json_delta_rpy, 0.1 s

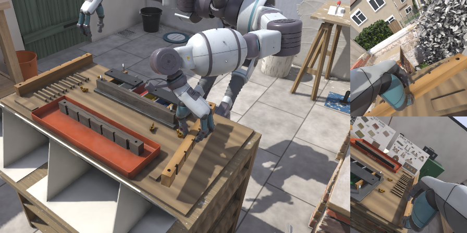R 627 -392 1009, 1 0 -100, 100 0 1, 49, tips 21 23 153, 30 93 155, 6 93 155. L 889 335 928, 0 -1 -100, 19 -98 0, 22, tips 22 -38 152, 30 -80 154, 6 -81 154. Base. Camera 1564 713 1571, -67 -44 -60, -58 81 4

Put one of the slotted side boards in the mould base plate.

{"left": {"position": {"x": -1.9, "y": -1.0, "z": 14.1}, "rotation": {"roll": 0.0, "pitch": 0.0, "yaw": -0.3}, "grip": 0.06}}
